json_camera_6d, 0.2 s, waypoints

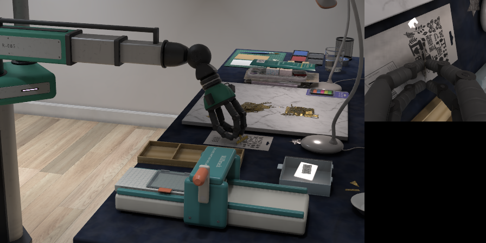R 153 34 1759, 43 90 -2, 70 -35 -63, 0, tips 18 -7 147, 18 8 147, -18 8 147, -18 -6 147. Camera 621, 2 -95 -32
{"arm": {"position": [0.153, 0.034, 1.759], "rotation": [0.577, -0.252, 0.777, 0.695, -0.347, -0.630], "gripper": 0.000, "thumb": [0.018, -0.007, 0.147], "index": [0.018, 0.008, 0.147], "middle": [-0.018, 0.008, 0.147], "ring": [-0.018, -0.006, 0.147]}}

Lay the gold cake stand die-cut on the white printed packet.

{"arm": {"position": [0.149, 0.029, 1.761], "rotation": [0.577, -0.250, 0.777, 0.685, -0.369, -0.628], "gripper": 0.005, "thumb": [0.018, -0.010, 0.147], "index": [0.018, 0.012, 0.147], "middle": [-0.018, 0.012, 0.147], "ring": [-0.018, -0.010, 0.147]}}
